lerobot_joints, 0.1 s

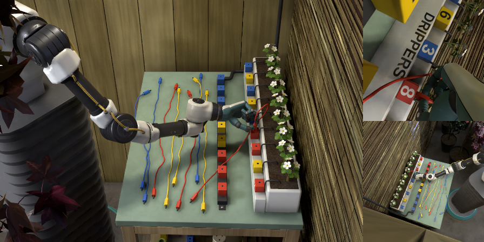R joints 12 26 56 -72 -32 27, 506 -584 114, 8 -96 -25, 100 9 0, 1, tips 16 35 106, 18 57 108, 7 45 63, -10 43 56, -22 42 51. Torso joints 439. Base. Camera -595 -1266 1242, 55 52 -65, 67 -74 -4
{"j1.pos": 11.9, "j2.pos": 25.9, "j3.pos": 55.6, "j4.pos": -72.2, "j5.pos": -31.7, "j6.pos": 26.9, "grip.pos": 1, "thumb_x.pos": 16.1, "thumb_y.pos": 35.0, "thumb_z.pos": 106.2, "index_x.pos": 18.4, "index_y.pos": 57.0, "index_z.pos": 108.3, "middle_x.pos": 6.7, "middle_y.pos": 44.6, "middle_z.pos": 62.8, "ring_x.pos": -9.9, "ring_y.pos": 42.9, "ring_z.pos": 56.2, "little_x.pos": -21.9, "little_y.pos": 41.8, "little_z.pos": 50.6, "t1.pos": 438.7, "forward.pos": 0.0, "left.pos": 0.0, "turn_left.pos": 0.0}

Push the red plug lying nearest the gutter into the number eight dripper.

{"j1.pos": 11.7, "j2.pos": 25.8, "j3.pos": 54.3, "j4.pos": -73.3, "j5.pos": -31.3, "j6.pos": 28.6, "grip.pos": 0, "thumb_x.pos": 20.1, "thumb_y.pos": 56.0, "thumb_z.pos": 92.2, "index_x.pos": 23.4, "index_y.pos": 36.0, "index_z.pos": 92.3, "middle_x.pos": 6.7, "middle_y.pos": 44.6, "middle_z.pos": 62.7, "ring_x.pos": -10.1, "ring_y.pos": 42.7, "ring_z.pos": 56.0, "little_x.pos": -21.5, "little_y.pos": 41.8, "little_z.pos": 50.5, "t1.pos": 438.4, "forward.pos": 0.1, "left.pos": 0.2, "turn_left.pos": 0.0}
